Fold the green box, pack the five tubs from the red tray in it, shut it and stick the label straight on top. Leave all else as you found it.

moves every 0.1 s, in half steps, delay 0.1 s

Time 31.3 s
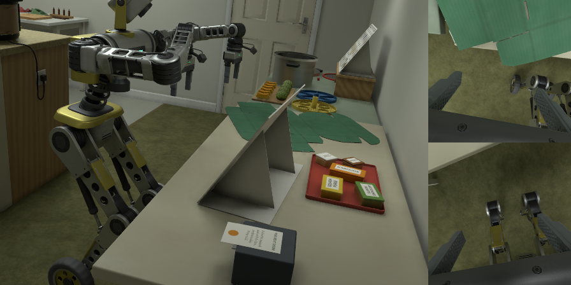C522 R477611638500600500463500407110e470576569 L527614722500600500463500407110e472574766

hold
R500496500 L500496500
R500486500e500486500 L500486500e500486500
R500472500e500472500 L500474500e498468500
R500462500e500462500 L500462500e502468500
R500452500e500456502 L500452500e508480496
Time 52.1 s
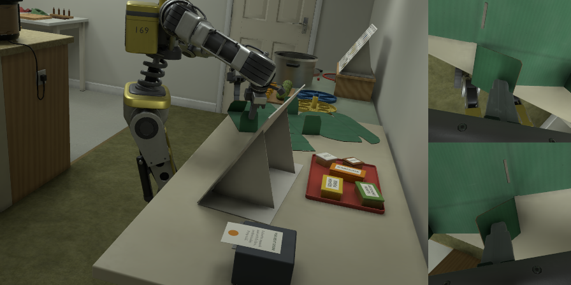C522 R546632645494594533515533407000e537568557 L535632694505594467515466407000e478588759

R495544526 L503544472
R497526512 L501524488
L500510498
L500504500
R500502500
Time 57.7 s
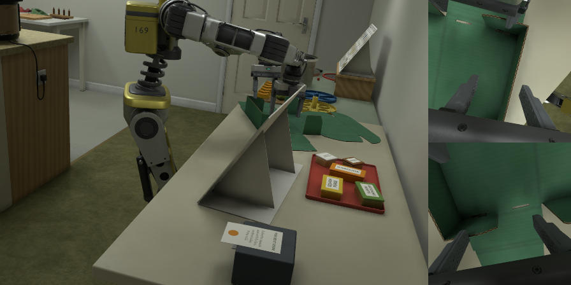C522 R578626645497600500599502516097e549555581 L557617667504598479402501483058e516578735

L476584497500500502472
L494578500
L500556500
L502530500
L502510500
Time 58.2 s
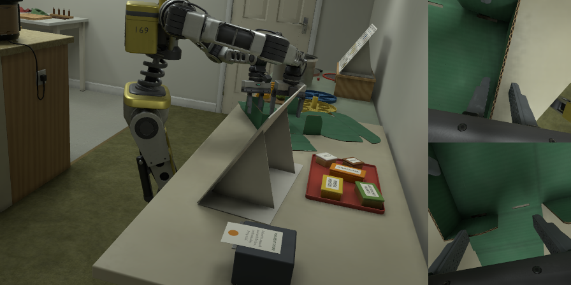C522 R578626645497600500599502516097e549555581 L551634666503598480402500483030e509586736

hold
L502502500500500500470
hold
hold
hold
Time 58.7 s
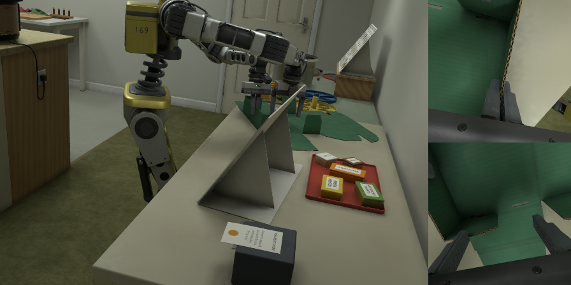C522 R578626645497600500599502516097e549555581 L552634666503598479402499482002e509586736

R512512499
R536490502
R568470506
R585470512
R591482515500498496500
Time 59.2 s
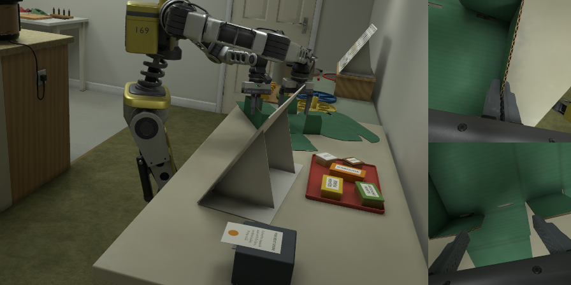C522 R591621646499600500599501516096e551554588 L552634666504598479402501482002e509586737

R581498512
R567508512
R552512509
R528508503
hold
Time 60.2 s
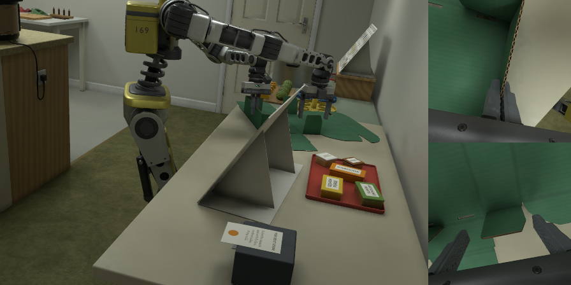C522 R607629650500600500598500519096e548559611 L552634666504598479402501482002e509586736

R488528497
R476506497
R468486492e514482431
R460474492 L500512500
R454472492
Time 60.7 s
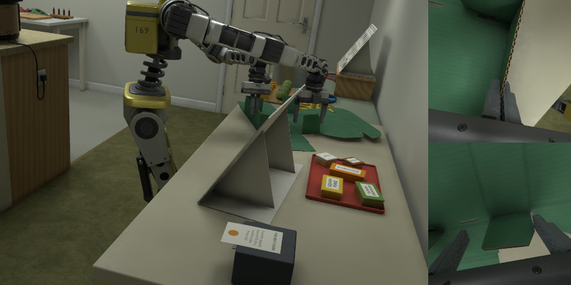C522 R601629648502600500598498519097e550558599 L551634665503598479401500484002e509586736

R448478491
R442486489
R439494489498498506494
R439504489
R439516487500500508491
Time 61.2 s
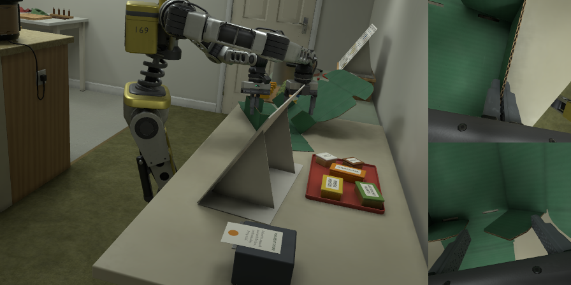C522 R590623646504600501598496519093e550554587 L551634665502598479401499484002e509586736

R441530487e495508474
R447540487497500510490
R466540490
hold
R500528494
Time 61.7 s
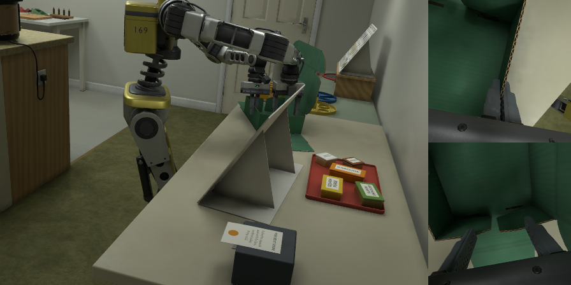C522 R578625644504600501598496520073e549554579 L551634665503598479401500484002e509586736

hold
hold
L504504500500500500500
hold
hold
hold
L504502500
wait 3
L504502500500500500520
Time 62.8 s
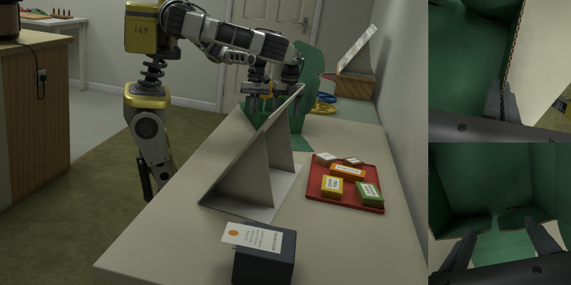C522 R578625644503600501598497520073e549554579 L551634665504598479401500485002e509586737

hold
hold
hold
L502492502500498502500
L501450512500496502500
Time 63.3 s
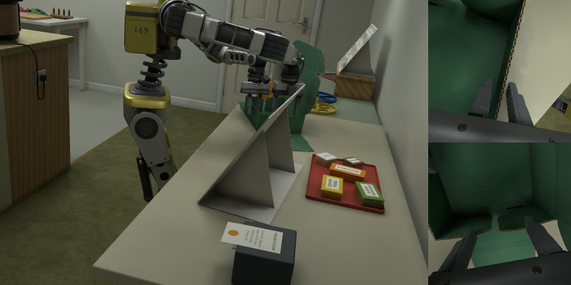C522 R578625644503600501598497520073e549554579 L550633665504598479401500484022e509586737

L503412528500494502500
L503416562502486504500
L505442594504474506494
L510472615505456510500
L512494623507440514492
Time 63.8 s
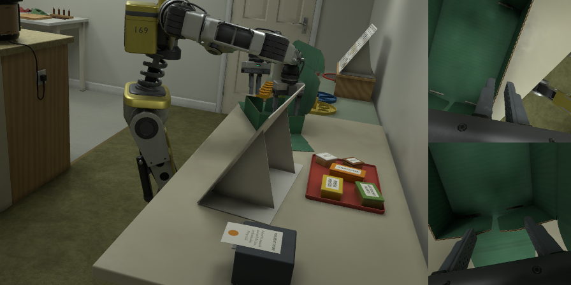C522 R578625644503600501598497520073e549554579 L551615685504598482407497463016e505578750

L511504627507434514500
L513504627507434512494
L513506627509434511500
L515510625510434509500
L519518625510434509500
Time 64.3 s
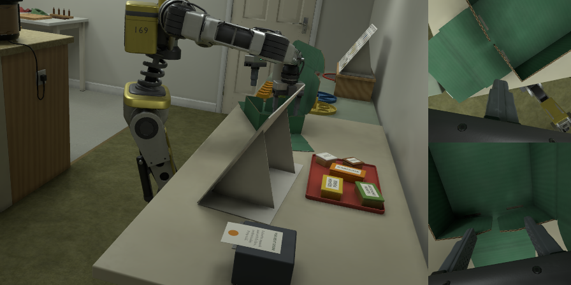C522 R578625644503600501598497520073e549554579 L553616720502600491448493415000e492573763

L522526623510436507500
L522536619510436505500
L522552611510440505500
L521576591506458502500
L517592563504478500500e500516492
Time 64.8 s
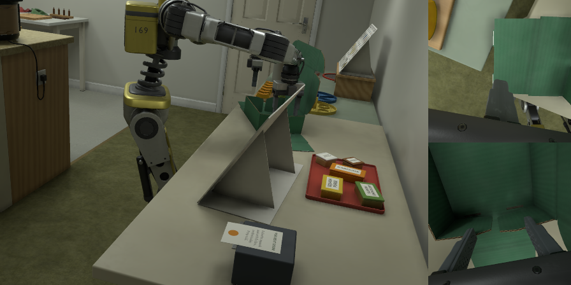C522 R578625644503600501598497520073e549554579 L557628752500600499502499400000e487573765

L510588531
L508570506
L504548494
L504528496
L504514498
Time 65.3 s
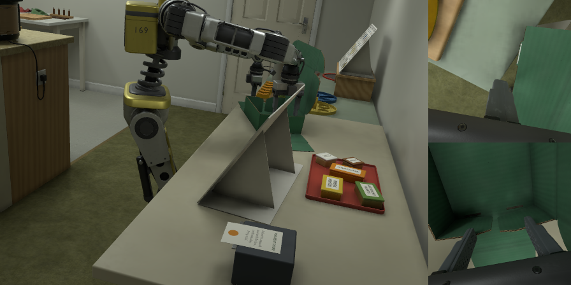C522 R578625644503600501598497520073e549554579 L558644755500600500505500400000e488578762

hold
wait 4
L504504500
L506506500
hold
hold
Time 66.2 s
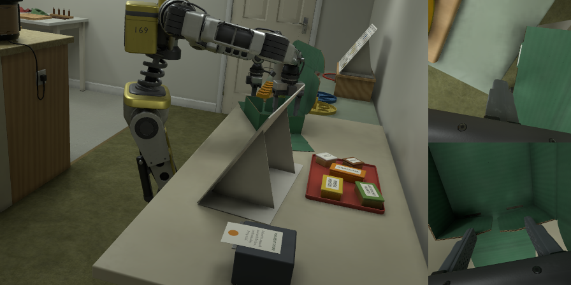C522 R578625644503600501598497520073e549554579 L559645755500600500505500400000e488578762

hold
L505502486
L507502474
L505502480
L504500492500500498500
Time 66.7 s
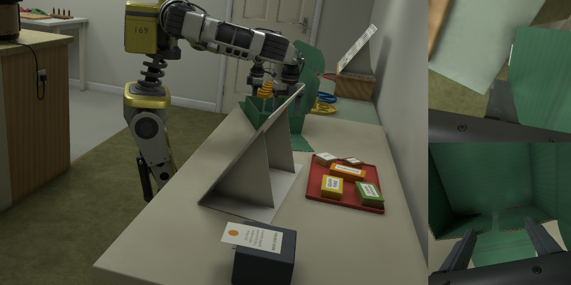C522 R578625644503600501598497520073e549554579 L559645753500600500505500400000e489579761

L504500494499500486500
L506500494499500474500
L504500494500500470500
L506498494500500468500
L506498494500502468500
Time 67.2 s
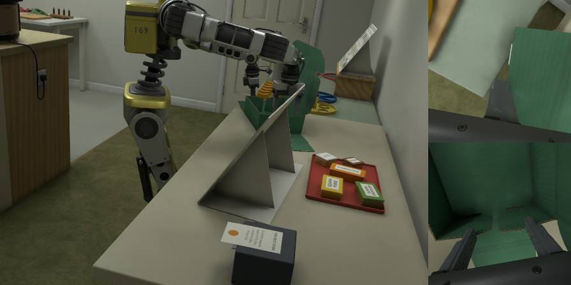C522 R578625644503600500598497520073e549554579 L559644752519598502506501400000e481578765

L506498494500500468500
L504500494498494468500
L504500494496490470500
L504500492491482480500
L502498492486478491500
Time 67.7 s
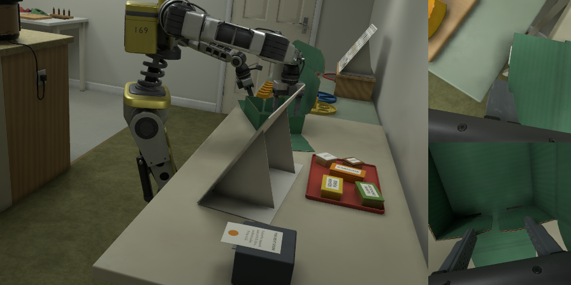C522 R578625644503600500598497520073e549554579 L559644752547588504514497401000e467577770

L502498492482480497500
L504498492478486501500
L504496492476500507500
L506494492475514513500
L508488492475518515500
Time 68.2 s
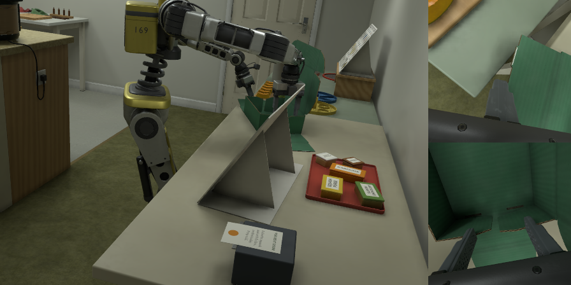C522 R578625644503600500598497519073e549554579 L559643752544589492522481404000e466576770

L509482490477518517500
L509474486477514521500
L509466482479512525500
L507458474483512527500
L508454468489512527510
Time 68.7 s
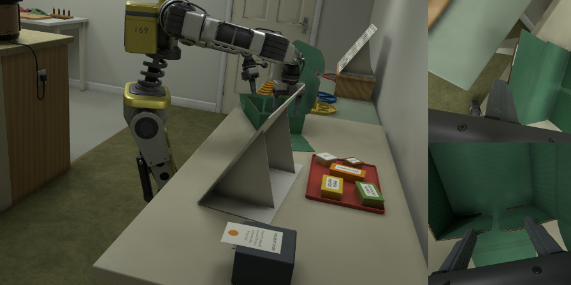C522 R578625644503600500598497519073e549554579 L560634749521592467514464408000e477575768

L508450462493510526509
L508448456495508520517
L510448452499504510500
L511450448502500504540e522486497
L511456442502500502500e520486497
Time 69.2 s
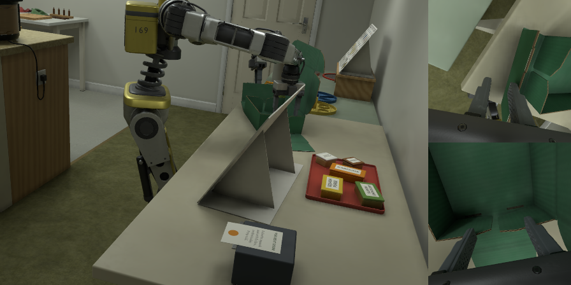C522 R578625644503600501598497519073e549554579 L561619737506593464514464408052e487572766

L513466437504500500525
L514480433
L514492431502500502518
L514510431500500502500
L513528435
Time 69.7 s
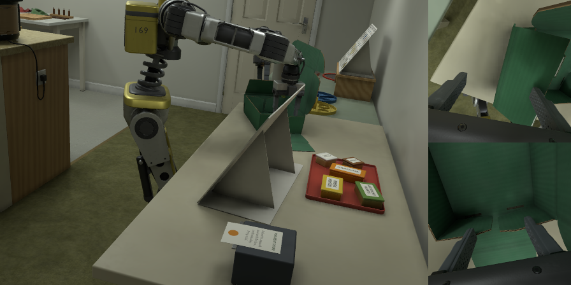C522 R578625644503600501598497519073e549554579 L564614721505594466514466407096e493572763

L511548444
L510556454502500500500
L508548470508500502500
L505532484516500503482
L505518482518500503500
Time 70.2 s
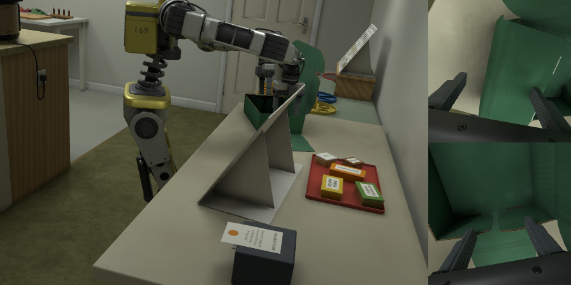C522 R578625644503600501598497519073e549554579 L566625708505596471515471406084e499578755

L507508472520502503477
L508506470522502503500
L507510476526500505490
L504532494530500506500
L501550510534500506488
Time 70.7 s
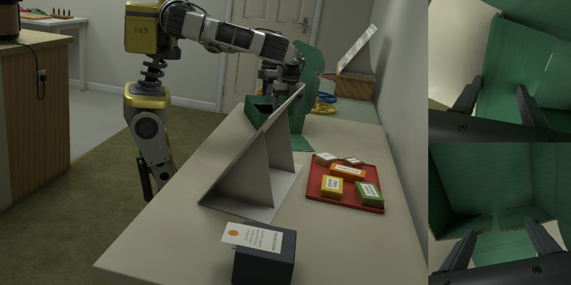C522 R578625644503600501598497519073e549554579 L567627702502600491515491402052e506578749

L499550522536500506500
L499542526534500506483
L498522532530500506500
L498516532528500505490
L496516536522498505490
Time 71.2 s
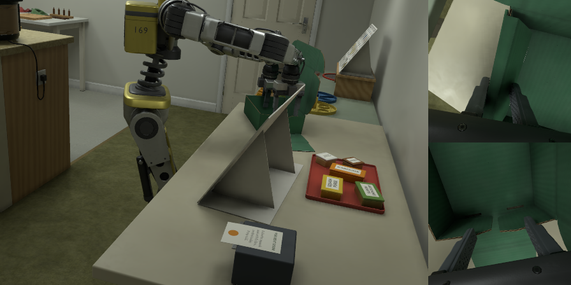C522 R578625644503600501598497519073e549554579 L566634706498598518514518403032e512578742

L496516538514498503490
L497518524500498502500
L497520514486498501490
L500520506478500499490e477504527
R498526498 L500518502476500499490
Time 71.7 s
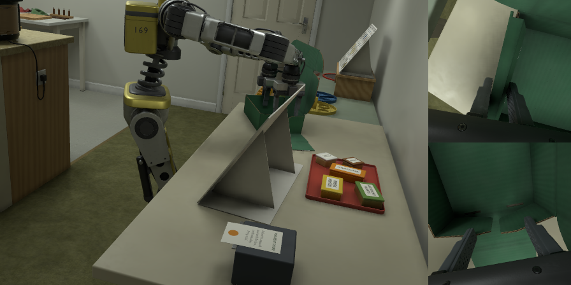C522 R579625644503600501598497519073e549554579 L566634708500600505515505401020e508578747

L500518504488498499490
hold
L500526500
L500536500502500502500
L500542500502500502494
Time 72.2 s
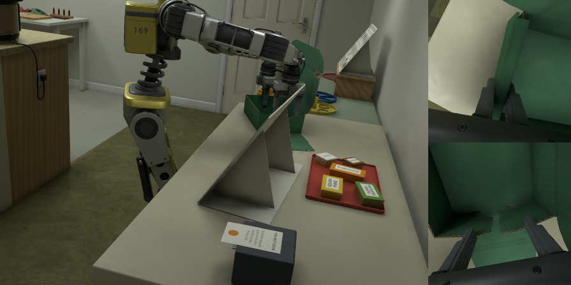C522 R579625644503600500598497519073e549554580 L566635709501600500515500401014e506579749

L500540498
L500530496
hold
L498520496496500504496
L498518496496500504505
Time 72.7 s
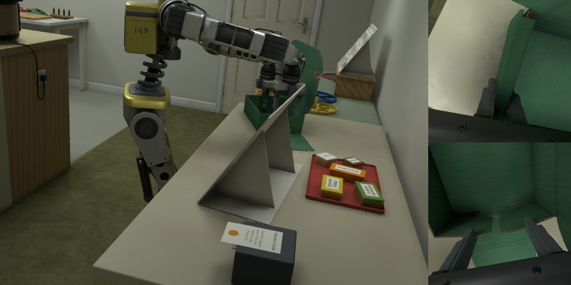C522 R579625644502600500598498519073e549554579 L566638709501600501515501401013e506580748

hold
R498522498 L500518496498500502490
R498504498 L502512498
R496482494500504504500 L506506504
R485460471500518502500 L505504510496500502500
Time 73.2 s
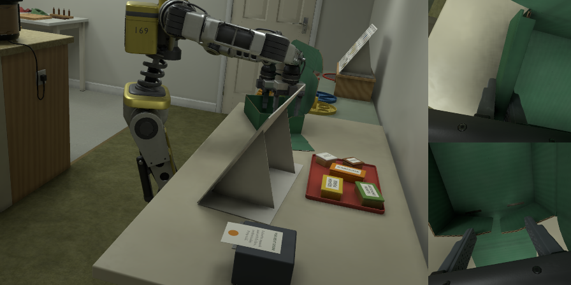C522 R578625643501600500598499519074e549554579 L566638709501600501515501401012e506580748

R477448447500536500478 L499504518
R481468435500554500500 L497504522
R493494438500566502463e479490445 L497504522
R501512440500570502500 L497504524
R505520442500572500479 L495504524
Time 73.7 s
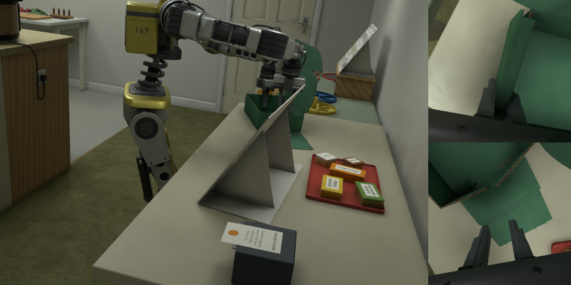C522 R575617627501600500594499467029e544550563 L567638714501600500515500401012e504578751

R509528446500572500500 L495504522
R513534451500570502495 L497504520
R516542457500570500500 L497504522
R518548463500570500500e491518489 L495504522
R520556467500568500500e496518498 L495504522
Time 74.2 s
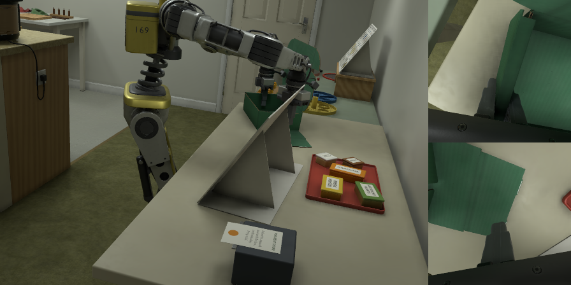C522 R579628614500600500552500415000e540555556 L566638719501600500515500401012e501578753

R522562471500560500500 L497504520
R515566485500536500500 L497508514
R504562498 L498514506
R500546502
R500528502
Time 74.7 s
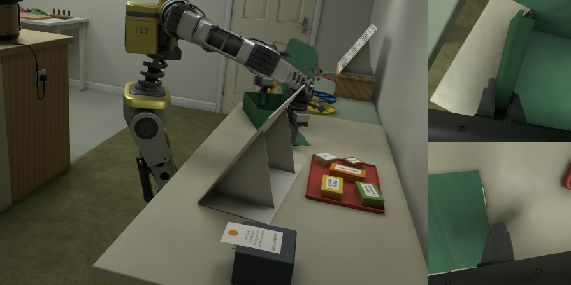C522 R582643610500600500525500403000e540562558 L565638722501600500515500401012e501578754

R502514502
R502508502500500500500
L498514504
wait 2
R499506512
R499502522
R499502524
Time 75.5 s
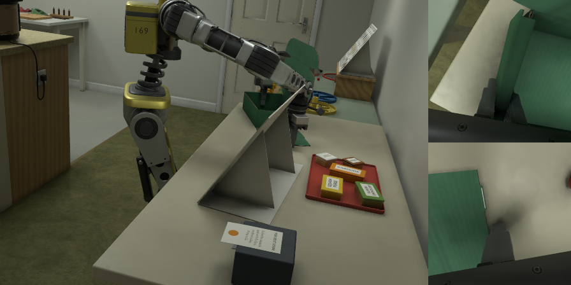C522 R582644611500600500525499403000e540563559 L565638722501600500515500401012e501578754

R501500512500500498500
R501498510505500486500
R501498510507498474500
R500498508510498470500
R500498508510498470500
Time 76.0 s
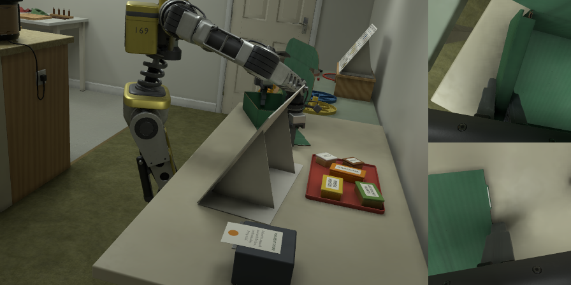C522 R582644612513599502525498403000e537562555 L565638722501600500515500401012e501578754

R500498508510498470500e481496473
R500498508510500470500
R500498508510504470500
R500498508511510473500
R497498510515518485500
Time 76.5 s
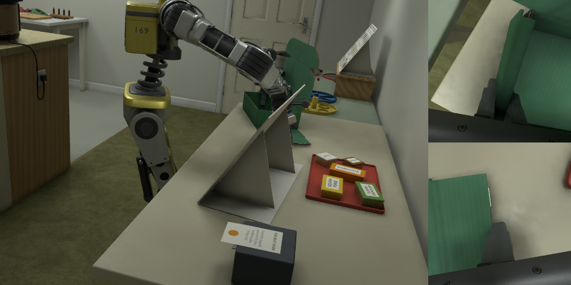C522 R582643613539592508522499403000e533563549 L565638722501600500515500401012e501578754

R497498510516522497500
R497496510518520503500
R497496510522512505500
R497496510521498513500
R499494510521486519500
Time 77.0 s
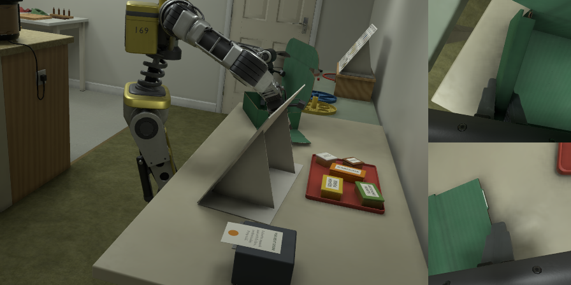C522 R581643613545588514505512401000e529565545 L565638722501600500515500401012e501578754

R501488512519480521500
R501482512519482523500
R501472516517486527500
R501462522515488529500
R499454528510488531500
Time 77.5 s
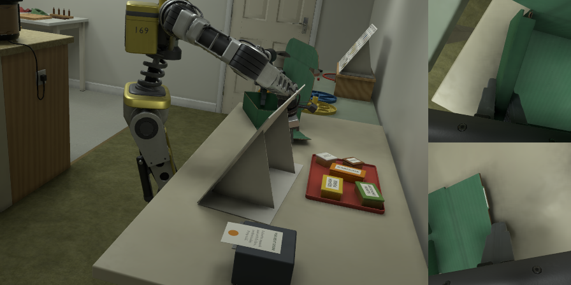C522 R581638615519592534514532406000e530559544 L565638722501600501515500401012e501578754

R494450534504488530510e531480528
R492446540501490526509
R492444544499492520517
R493446548497494510500
R495448556498498502533
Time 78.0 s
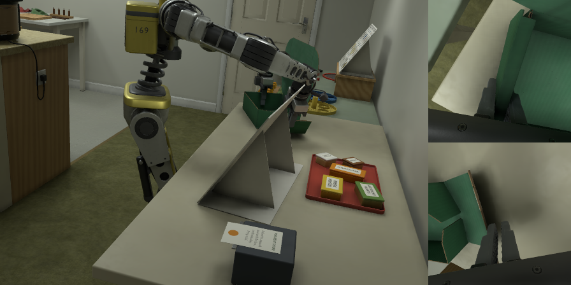C522 R580624623495593536513537408027e537554551 L565638722501600501515500401012e501578754

R493454560498500500500
R493460564496500500525
R492474570
R492490572498500500519e529492552
R492510570e525498551
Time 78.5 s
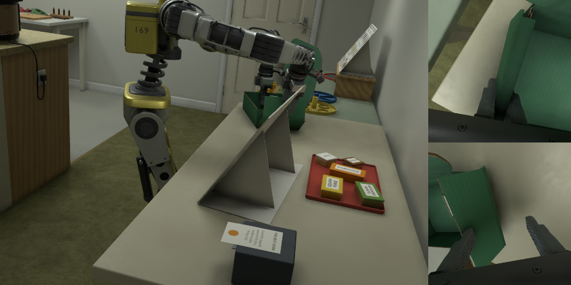C522 R577614638495594534514534407077e542552559 L565638722501600501515500401012e501578754

R493526566
R493544558
R494554546498498500500
R497546528492498500500
R499530516486500499482
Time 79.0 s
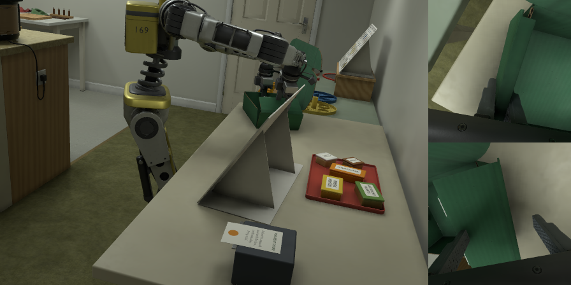C522 R575622655495594533514533407097e547555573 L565638722501600501515500401012e501577754

R499516520482500497500
R496508530480498497482
R496504530478500497500
R499510524474500497491
R500530508468500496500
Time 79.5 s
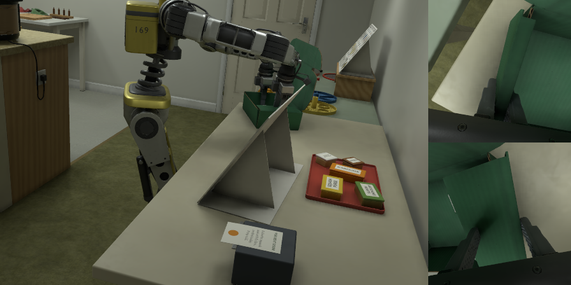C522 R574626661498599517515517403062e550555586 L565638722501600501515500401012e501577754

R503548490464500496487e500504568
R505546478466500496500
R503540474468500496490
R506520470468500496484
R506512466472500497490
